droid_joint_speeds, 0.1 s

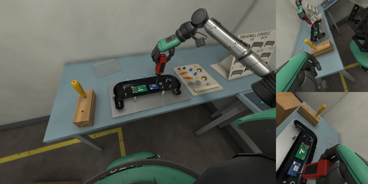R joints 61 60 -43 93 98 -78 -55, 522 -264 202, 15 -4 -99, 22 98 -1, 36, tips 8 19 124, 22 68 125, 5 72 125, -12 72 121, -28 68 109. L joints 43 108 -45 98 141 -78 -87, 341 460 223, -1 0 -100, -26 97 0, 16, tips 17 -25 107, 17 -68 108, 6 -43 74, -10 -41 66, -21 -39 59. Torso joints 274. Base. Head -15 47. Camera 116 -20 515, 59 -18 -79, -25 -97 2

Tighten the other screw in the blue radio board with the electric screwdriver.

[-0.01, 0.01, 0.01, 0.02, 0.00, 0.00, 0.01, 0.78, 0.000, 0.000, 0.000, 0.000, 0.000, 0.000, 0.000, 0.000, 0.000, 0.000, 0.000, 0.000, 0.000, 0.000, 0.000, 0.00, 0.01, -0.01, 0.00, 0.01, 0.00, -0.01, 0.84, 0.000, 0.000, 0.000, 0.000, 0.000, 0.000, 0.000, 0.000, 0.000, 0.000, 0.000, 0.000, 0.000, 0.000, 0.000, 0.001, 0.000, 0.000, 0.00, 0.00, 0.00]
